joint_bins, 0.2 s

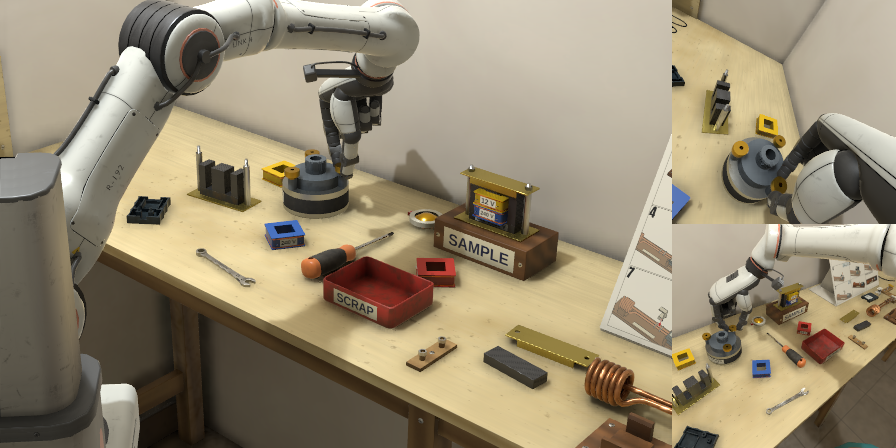R joints 46 38 67 18 70 -94, 643 -422 87, 1 -2 -100, 97 24 0, 9, tips 22 46 176, 22 87 178, 10 64 89, -14 61 80, -31 60 73. Torso joints 371. Base. Camera -1066 -262 799, 90 -8 -43, -8 -100 1

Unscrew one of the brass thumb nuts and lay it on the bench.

130 140 108 120 156 100 0 128 128 128 128 128 128 128 128 128 128 128 128 128 128 128 128 128 128 128
